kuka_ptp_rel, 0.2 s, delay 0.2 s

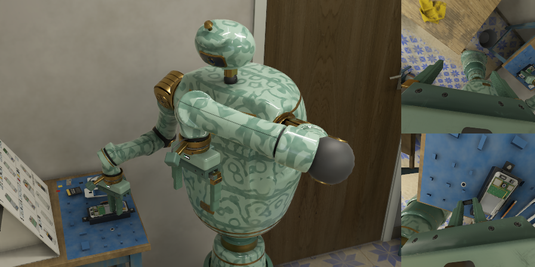R joints -19 32 7 132 81 -131 54, 250 -343 64, 0 0 -100, 17 -99 0, 22. L joints 125 47 -91 118 -104 121 -148, 368 184 436, -1 0 -100, 0 -100 0, 110. Torso joints 356. Base. Camera 1017 880 1074, -62 -64 -45, -72 69 -1

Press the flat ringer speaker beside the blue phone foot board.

R: PTP_REL {A1 -4.61, A2 -3.29, A3 5.90, A4 0.42, A5 -1.57, A6 2.53, A7 4.32}
R: GRIP(18.8)
L: PTP_REL {A1 0.09, A2 -0.03, A3 0.00, A4 -0.11, A5 0.02, A6 0.08, A7 -0.10}
